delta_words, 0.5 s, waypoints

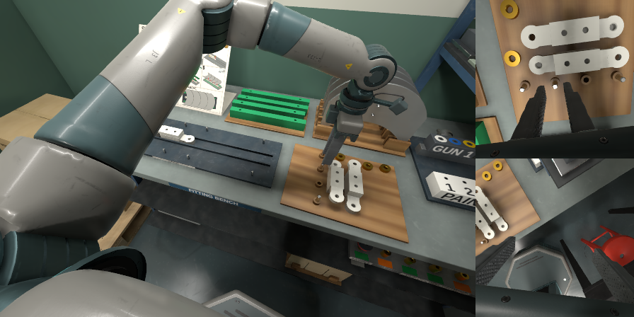R 411 200 127, 12 99 2, 52 -4 -85, 128. L 265 436 407, 0 100 1, -31 1 -95, 30. Base. Head 26 48. Camera 512, 0 74 67, 100 0 0

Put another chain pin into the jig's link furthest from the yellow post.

R right 0 L left 3 down 38 away 1 tipnear 1 B500500500
